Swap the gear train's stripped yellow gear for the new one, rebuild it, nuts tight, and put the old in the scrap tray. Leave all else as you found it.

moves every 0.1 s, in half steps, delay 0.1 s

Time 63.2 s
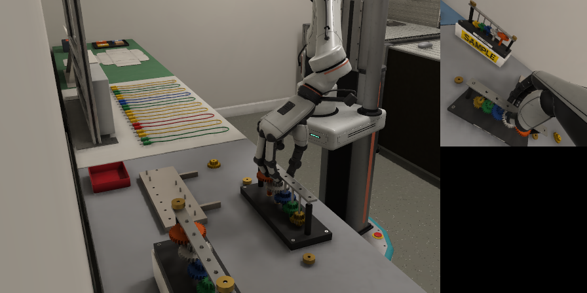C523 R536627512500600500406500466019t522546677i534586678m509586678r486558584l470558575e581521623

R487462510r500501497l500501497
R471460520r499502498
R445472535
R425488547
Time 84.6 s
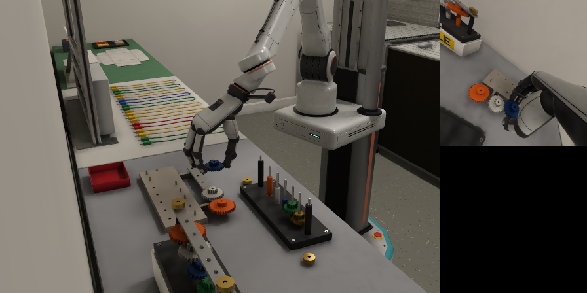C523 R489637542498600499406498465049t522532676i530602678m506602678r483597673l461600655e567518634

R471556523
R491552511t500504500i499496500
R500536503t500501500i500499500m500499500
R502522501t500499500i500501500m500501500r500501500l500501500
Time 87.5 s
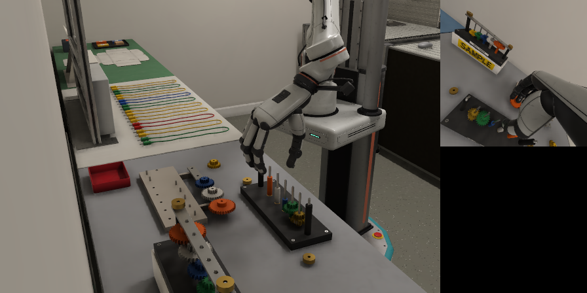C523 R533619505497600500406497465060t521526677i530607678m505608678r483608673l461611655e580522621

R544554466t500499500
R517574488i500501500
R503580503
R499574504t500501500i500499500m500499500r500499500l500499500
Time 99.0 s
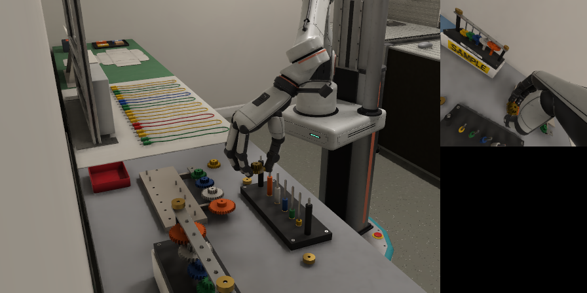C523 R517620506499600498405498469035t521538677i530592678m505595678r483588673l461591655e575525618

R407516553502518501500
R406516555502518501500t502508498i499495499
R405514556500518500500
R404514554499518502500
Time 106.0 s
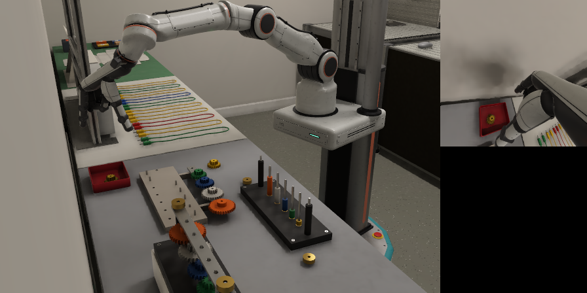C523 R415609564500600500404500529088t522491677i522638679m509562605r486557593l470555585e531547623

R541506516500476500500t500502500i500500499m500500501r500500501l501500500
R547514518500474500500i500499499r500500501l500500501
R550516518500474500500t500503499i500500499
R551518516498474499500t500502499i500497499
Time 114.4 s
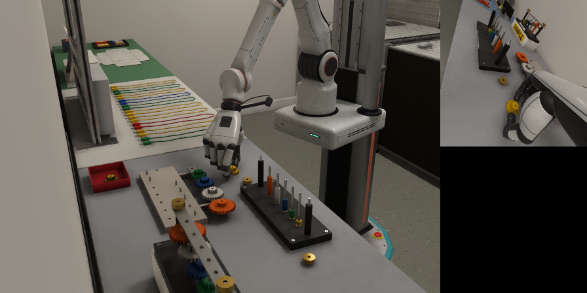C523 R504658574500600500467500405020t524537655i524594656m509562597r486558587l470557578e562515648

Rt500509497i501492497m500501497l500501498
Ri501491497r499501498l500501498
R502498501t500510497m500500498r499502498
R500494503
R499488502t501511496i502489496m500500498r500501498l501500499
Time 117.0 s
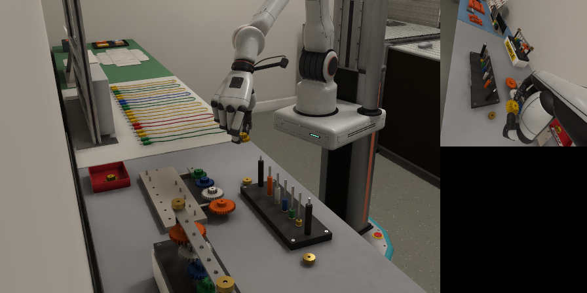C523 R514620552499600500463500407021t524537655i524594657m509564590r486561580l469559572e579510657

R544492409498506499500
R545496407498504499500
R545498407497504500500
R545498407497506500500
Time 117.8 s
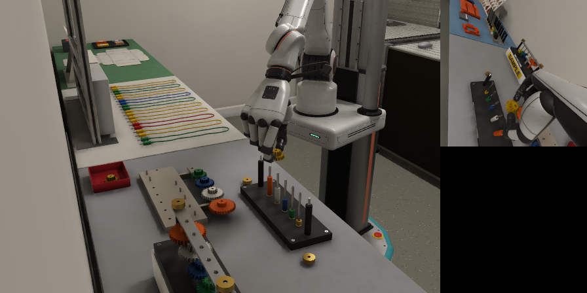C523 R532619513500600501456501410021t524537655i524594657m509564590r486561580l469559572e576516635

R540502419497504500500t500513495m500500499r499501499
R533506431497506500500
R522520454
R512536476
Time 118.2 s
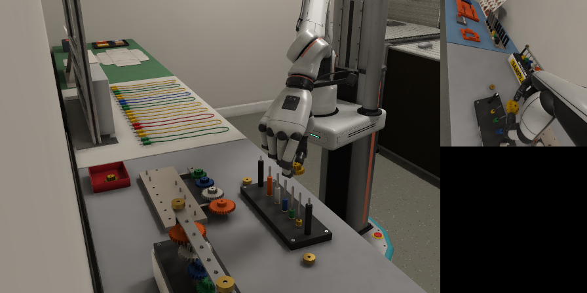C523 R542620493500600501452501412021t523537655i524594657m509564589r485561580l469560572e577524619

R504540493
R500534500
R499520504
hold
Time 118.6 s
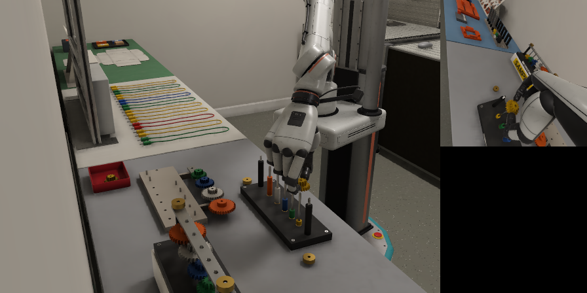C523 R543629491500600501452501412021t523537655i524594657m509564589r485561580l469560572e576526616

hold
hold
hold
hold
R501500506
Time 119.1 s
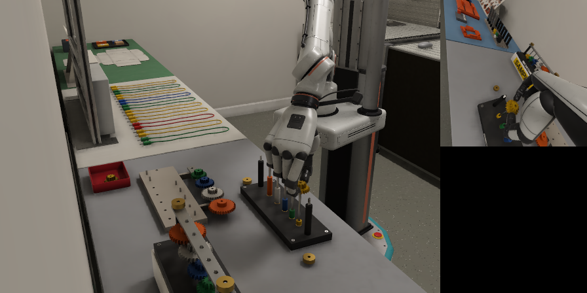C523 R543629491500600500452500412021t523537655i524594657m509564589r485561580l469560572e576526617

R499504507
R499506507
R499504504
R500504503
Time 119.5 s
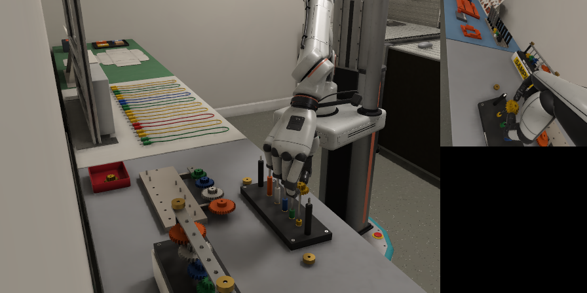C523 R543630492500600500452500412021t523537655i524594657m509564589r485561580l469560572e576526617

R502506501
hold
hold
hold
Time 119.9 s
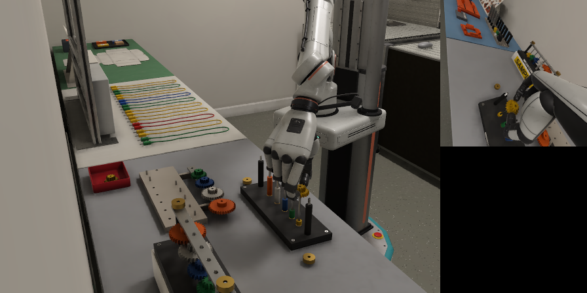C523 R543631491500600500452500412021t523537655i524594657m509564589r485561580l469560572e576526616

hold
R500514503
R500530503
R500544503
R500550503
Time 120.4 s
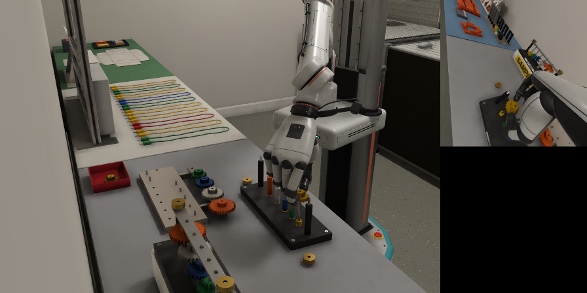C523 R543638491500600500452500412021t523537655i524594657m509564589r485561580l469560572e576528614

R500550503
R500548503t501510496i502491496
R499536502t500503499i500497499
R500524503t500499500i500501500
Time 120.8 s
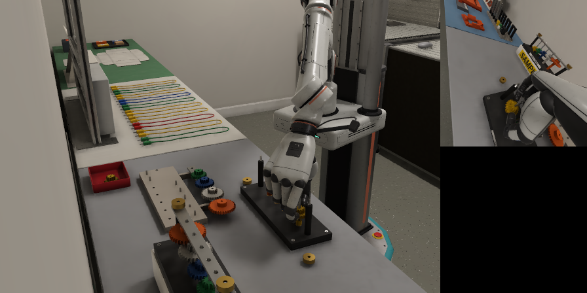C523 R543648491500600500452500412021t523537655i524594657m509564589r485561580l469560572e575532610

R500508503t500498500
R500500503t500497500i500503500
Rt499495500i499507500m500499505r500499502l500499502
Rt500496500m500499508r501497508l501497507
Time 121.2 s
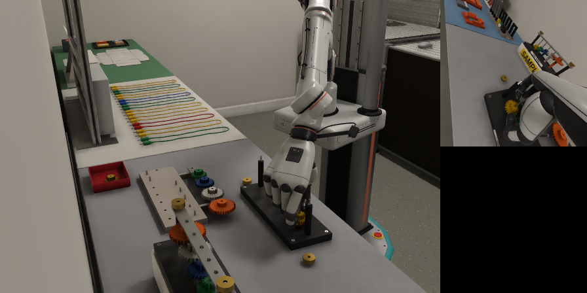C523 R543650491500600500452500412026t523534655i524597657m509564590r485561580l468559573e575532610

Rm500499508r500498505l501498505
Rm500500509r500496506l501498507
Rm500499508r500497505l501499506
Rm500499506l501499505
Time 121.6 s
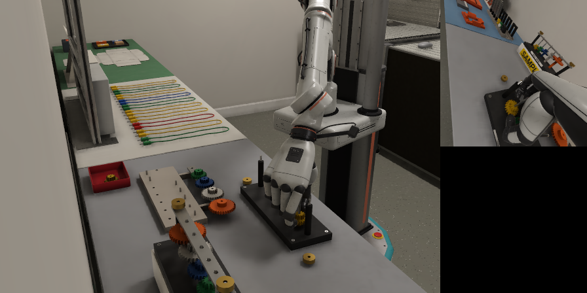C523 R543650491500600500452500412029t523531655i523601657m509563601r486557588l469556581e575532610

R500492503r500500503
R500478503r500501502
R500458503r500501502l500500501
R499436502r500501502
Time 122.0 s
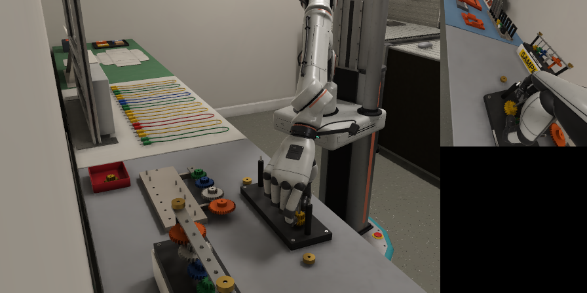C523 R543645491500600500452500412029t523531655i523601657m509562605r486556592l470555584e575530612

R500426503
R500422503
R502426501
R499444502
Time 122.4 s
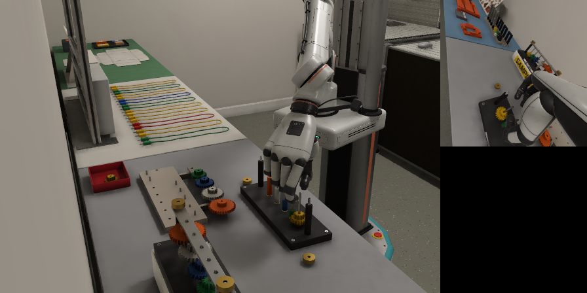C523 R543629491500600500452500412029t523531655i523601657m509562605r486557594l469555585e576526617

R500464503
R500482503
hold
hold
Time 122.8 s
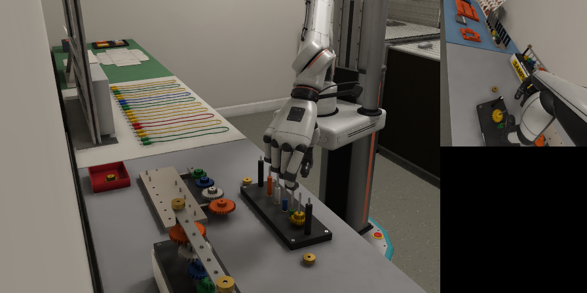C523 R543625491500600500452500412029t523531655i523601657m509562605r486557594l469555585e577525618

hold
Ri500501501m500500501
Rt501495508i500509511m499501512r500499504
Rt500480519i501525520m498508538r500497525l502496514
Rt503463519i503533517m497544563r497526564l500507547
Rt499464510i506532507m497574554r496570572l494548566
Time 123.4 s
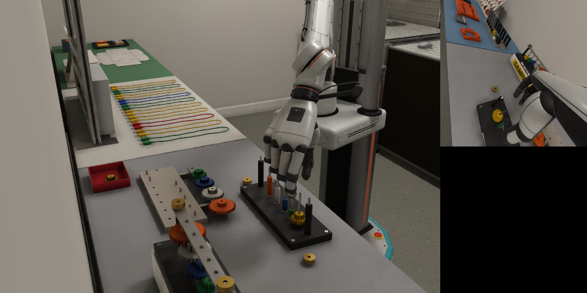C523 R543625491500600500452500412072t524509675i524629677m506574651r485557630l472551607e577525618

Rt497476501i506516501m499565528r497584544l486587543
Ri504508498m502537504r500556511l490572511
Rt499497499i501503499m501519500r500528498l498539491
Rr500513498l502514494
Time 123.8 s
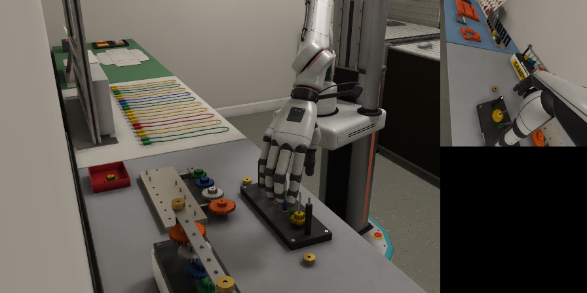C523 R543625491500600500452500412136t521485675i530643679m506644678r482643674l459639650e577525618

Rm500505500l501508496
Rl500503499
Rt500506501i500499500m500498499r500498500
R500484503i500496500m500495500r500495500l500497502
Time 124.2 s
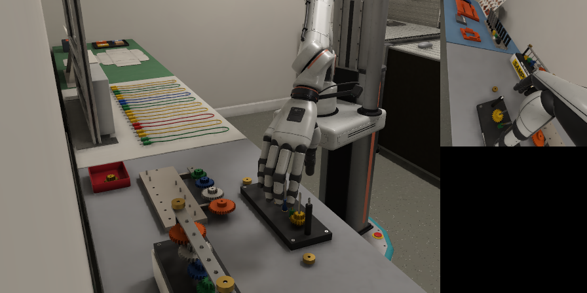C523 R543625491500600500452500412136t522486676i530645678m506648678r482649673l460646647e577525618

R499466504t500505501m500495500r500495500l500496502
R491460511500504500500m500495500r500495500
R482470522500506500500t500503500m500495500r500495500
R472484531500508500500t500503500m500496500r500496500l500501500
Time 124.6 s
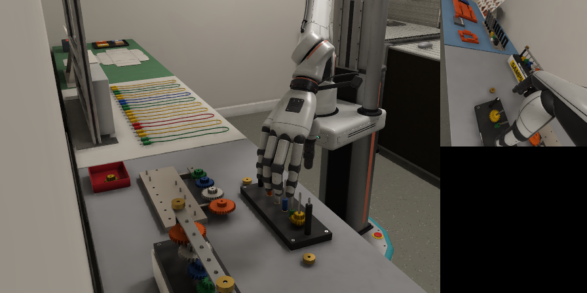C523 R541618493500600500450500413126t522492677i529636680m506641678r482642673l461642649e577523621

R464492540500512500500i501510497m500499500r500497500l500501500
R460498545500514500500t500507501i500505498m500498500r500497500l500496502
R459500547500514500500t500504500i500506498m500496500r500496500l500498501
R460500545499512502500t500504500i500499498m500495500r500495500l500495502
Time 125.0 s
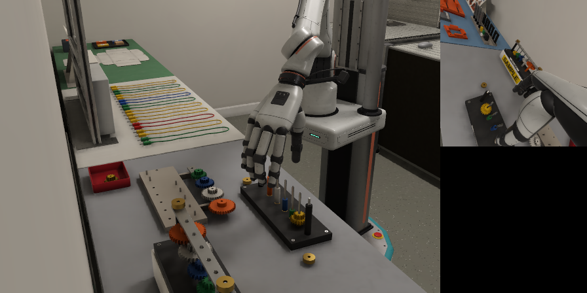C523 R532618502500600499442500419118t522498677i529637680m506638678r482637672l460640650e576520627

R459500547499514502500t499503500i501498498m500494501r500495500l500497501
R459500549502514501500t499504500m500495500r500496500l500495502
R459500547502514501500t500504500i500493499m500495500r500496500l500495502
R459502547500514500500t500504500i500497500m500496500r500496500l500495502
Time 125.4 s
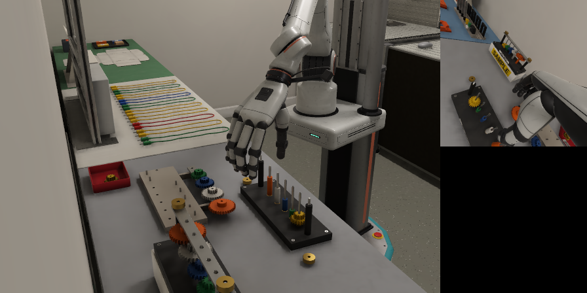C523 R524618511499600499434499425110t521502677i530634678m506632678r483632672l460635652e575518631

R459502547500512500500t500504500i500496500m500495500r500496500l501496502
R459504547502512501500t500504500i500496500r500496500l501497502
R460508545502514501500m500496500r500496500l500496502
R460514545502514501500t500503500i500496500m500496500r500496500l500496501
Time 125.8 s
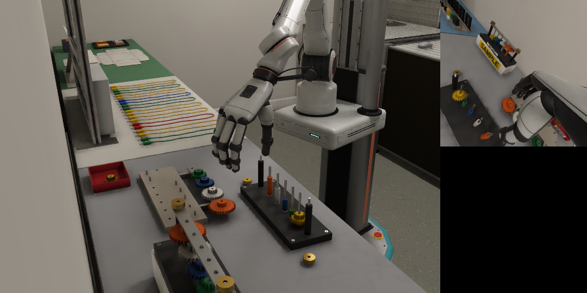C523 R515619521499600498427498432099t521507677i530627678m506626678r483627672l461630654e574516636

R459518547502514501500t500503500i500496500m500495500r500496500l500495501
R459520547500512503500t500504500i500496500m499496500r500496500
R459520547500512503500t500504500i500496500m499496500r500495500
R459520547500514500500t500504500i500496500m500496500l499504498
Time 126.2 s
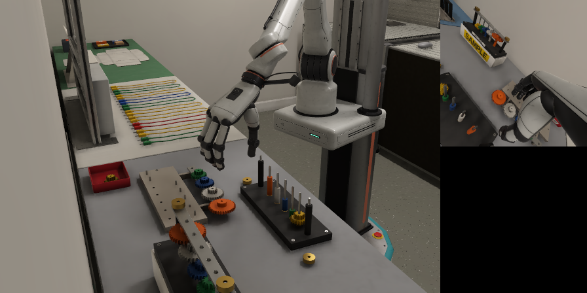C523 R505624531499600499420498439090t521511677i530623678m506621678r483622672l462619657e573515639

R459520547500514500500t500504500i500496500m500496500r500496500l499503498
R459522547502514501500t500504500i500496500m500496500r500496500l499499498
R460522545500514503500t500504500i500495500m500496500r500495500l499501498
R460522545500514503500t500504500i500495500m500496500l499510497
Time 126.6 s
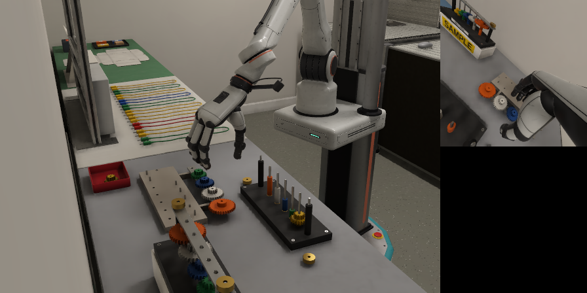C523 R495630542498600499414498450078t521516677i530616678m506615678r483615672l462617656e570515640

R460522545500514500500t500504500i500495500m500496500r500496500
R459522547500514500500t500504500i500495500m500496500r500496500
R459520547500514503500t500504500i500495500m500495500r500495500
R463520542500512503500t500504500i500495500m500496500
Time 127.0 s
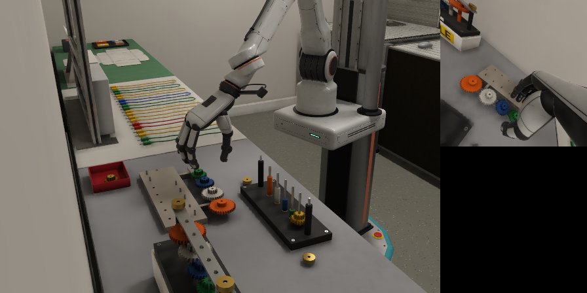C523 R486635551498600498409497459067t521521677i530610678m506609678r483610672l461628654e568515641

R468520539500512503500t500504500
R477522528502510501500t500504500
R486524517t500504500i500497500m500498500l500497501
R494516508t500499500i501500500m500499500l500496501
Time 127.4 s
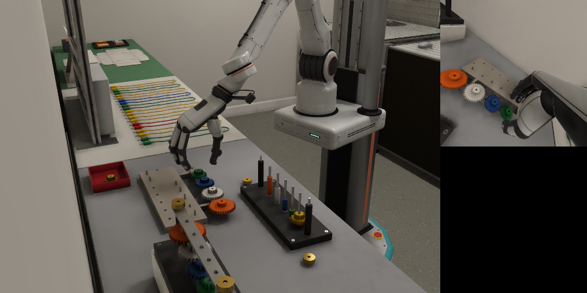C523 R480641558498600499406497465059t522526677i530606678m506607678r483608672l461628655e565517640

R499504504t499500500i500501500l500485501
Rm500501500l499488500
Rt500501500
R502498501l500496499
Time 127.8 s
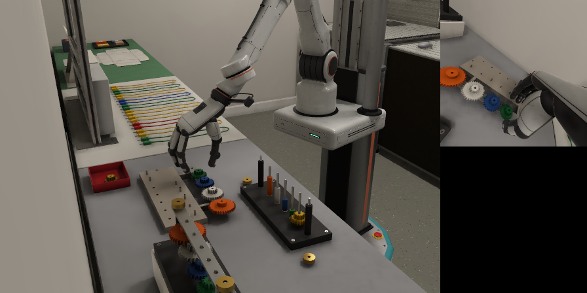C523 R480641558497600499406497465060t521526677i530607678m506607678r483608672l460613655e564517639

R502506501
R502518501t500501500i500499500m500499500r500499500l501499500
R500524503r500498500l500499500
R500524503t500502500i500498500m500498500l500497500
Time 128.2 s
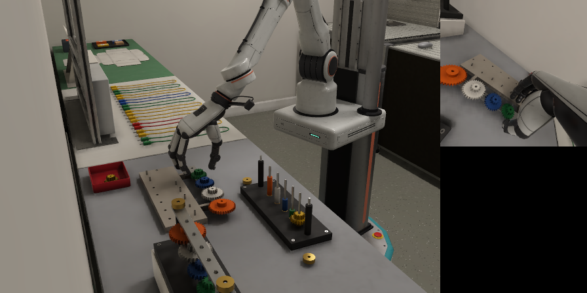C523 R480645558497600499406497465058t521527677i530606678m506606678r483607672l461611655e563518638

R500522503t500507500i500493500m500493500r499494500l500491500
R503520503t500512500i500488500m500488500r499489500l500488500
R502510501t500502500i500499500m500499500r500493500l500495500
Rt500505499i500497499m500499499r500493500l500495500
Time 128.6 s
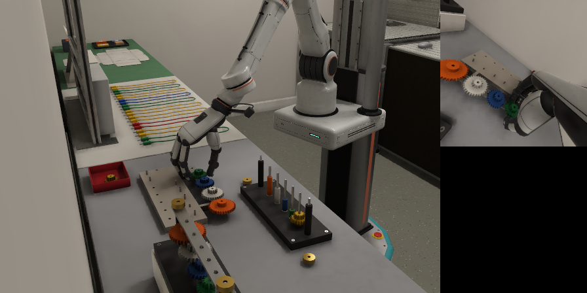C523 R480649558497600499406497465043t521534677i530599678m506598678r482598673l461599655e562519636

R500498503t501508498i500496499m500499499
Rt501510498i500494499m500496499r500496500l500496500
Rt501508499i500494499
Rm500498500
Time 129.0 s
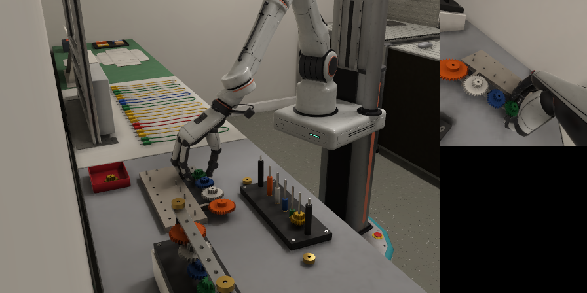C523 R480649558497600499406497465041t521536676i530599678m506598677r482593673l460596655e562519636

hold
hold
hold
R502484501
R502466501
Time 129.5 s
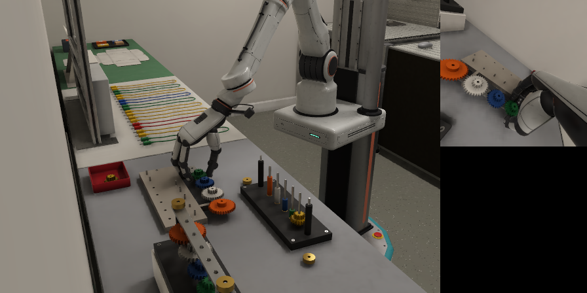C523 R480649558497600499406497465041t521536677i530599678m505597678r482593673l460595655e562519636

R507448495
R515442489
R533444470
R553452451
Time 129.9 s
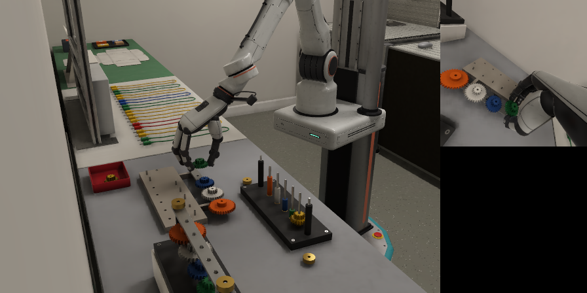C523 R482638556497600499406497465041t521536677i530599678m505597678r482593673l460595655e566516640

R565454440
R570456436
R569456435
R570456433
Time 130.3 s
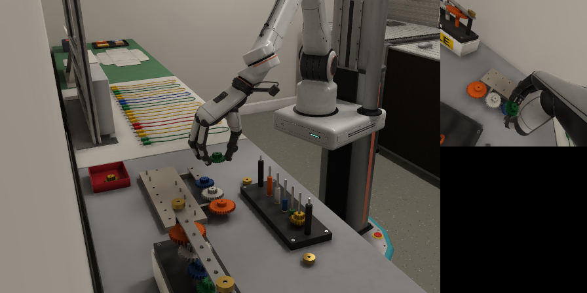C523 R498627540497600499406496465041t521536677i530599678m505597678r482593673l460595655e573515638

R570456433
R572460435
R574474432
R575488430
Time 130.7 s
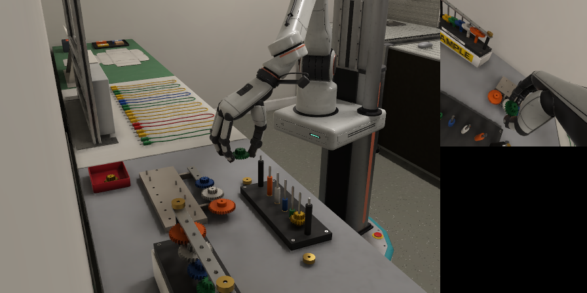C523 R515619525497600499406497465041t521536677i530599678m505597678r482593673l460595655e577517633

R574494429
R575496427
R575498430
R572500435
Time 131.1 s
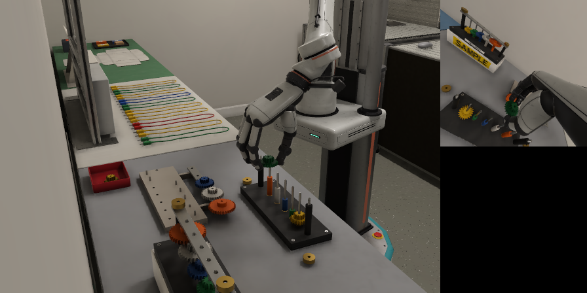C523 R531619508497600500406497465041t521536677i530599678m505597678r482593673l460595655e580522622

R557508446
R540520463
R521530481
R507532495
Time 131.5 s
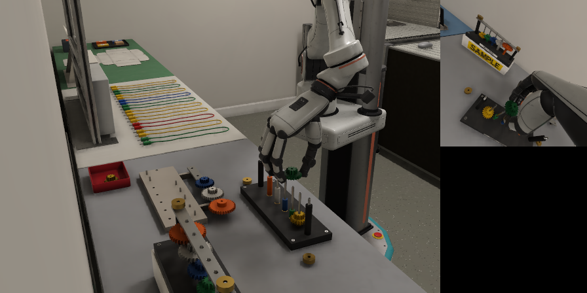C523 R541623499497600500406497465041t521536677i530599678m505597678r482593673l460595655e583527614

R500522503
R499506504497500500500
hold
hold
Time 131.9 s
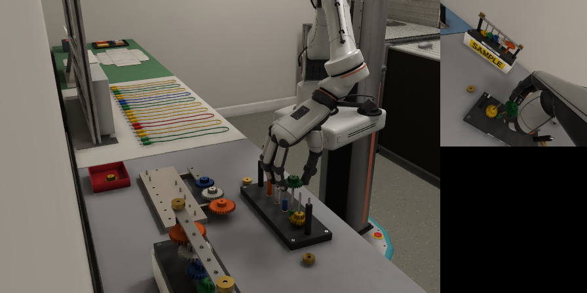C523 R541626499497600499406497465041t521536677i530599678m505597678r482593673l460595655e583528614

R500500503500490500500
R499502504502480501500
R499502504502486501500
R502504504
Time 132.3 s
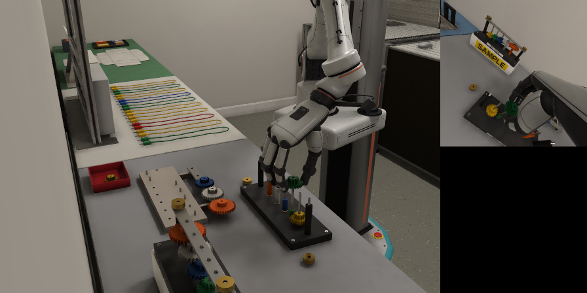C523 R541627499496600500410497457041t521536677i530599678m505597678r482593673l460595655e582526615

R502506501
R500506503
hold
hold
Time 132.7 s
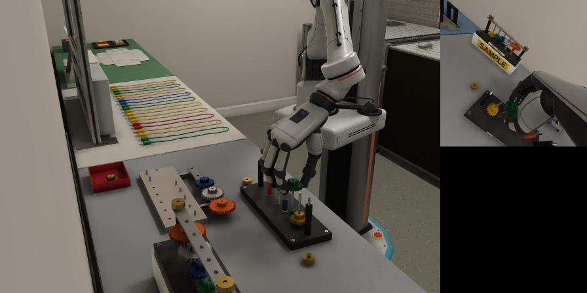C523 R541629499496600500410497457041t521536677i530599678m505597678r482593673l460595655e582527615

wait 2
R500514503
R500530503500498500500
R500544503
R502546501
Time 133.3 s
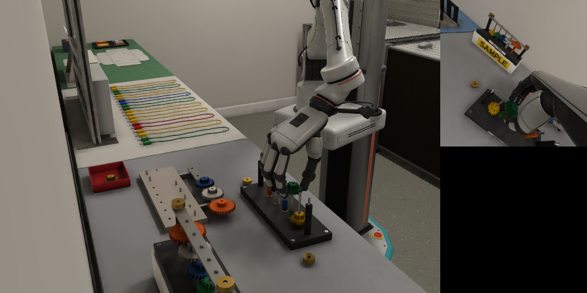C523 R541634499496600500410497456041t521536677i530599678m505597678r482593673l460595655e582528613

R502540501
R500532503t500505499i499495499
R500522503t500502500i500498500m500499500
R500518503t500499500i500501500m500501500r500501500l500501500
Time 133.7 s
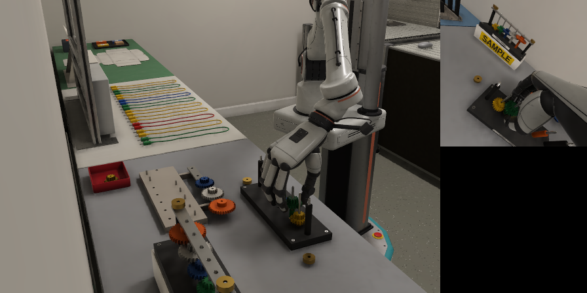C523 R541642499496600500410497456041t521536677i530599678m505597678r482593673l460595655e582530610

Rt500499500i500501500m500502500r500502500l500502500
Rt500498500i500502500m500502500r500503500l500503500
R500496503t500498500i500503500m500503500r500503500l500503500
Rt500494500i500505500m500505500r500507500l500507500
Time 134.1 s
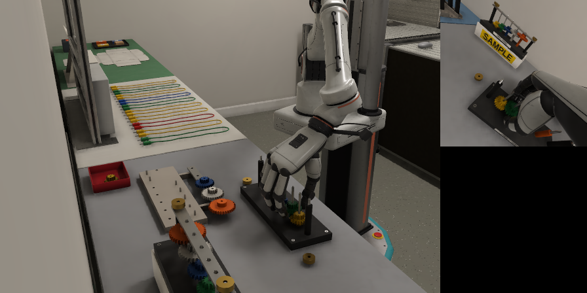C523 R541644499496600500410497456045t521534677i530601678m505600678r482595673l460598655e582531610

Ri500503500r500510500l500510500
hold
hold
Rl501501500
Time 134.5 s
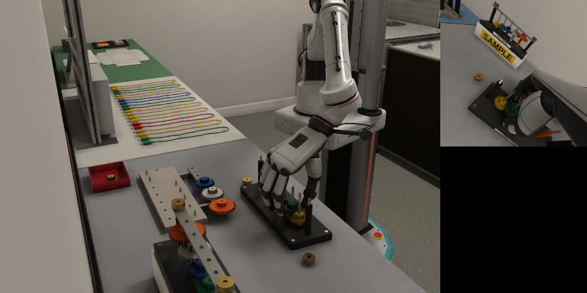C523 R541644499496600500410497456055t521529677i530604678m505604678r482606673l460608655e582531610

R500494503
R500480503
R500464503
R502442501
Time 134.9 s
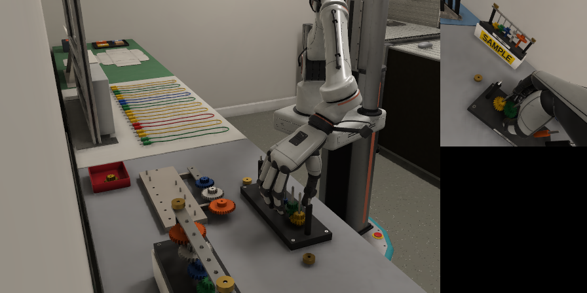C523 R541641499496600499410496456055t521528677i530604678m505604678r482606673l461608655e582530611

R500426503
R499416504
R494418508t500499500i500501500m500501500l500501500
R471438526
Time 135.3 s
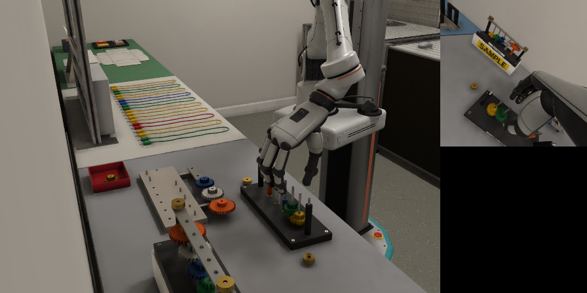C523 R541626499496600499410496456055t521528677i530604678m505604678r482606673l461608655e582526615

R448462545501502498500i500502500m500502500r500501500l500501500
R429480558501504498500l500501500
R424492562500504500500t500498500i500502500m500502500r500502500l500502500
R421500567498506499500
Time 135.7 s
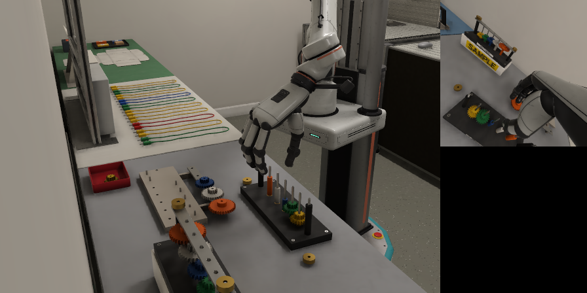C523 R529619509497600500410497457058t521527677i530606678m505606678r482607673l461610655e580521623

R424504567m500502500r500502500
R427514564499504502500l500501500
R426526561500506503500t501498500i500501500r500502500l500502500
R428536560
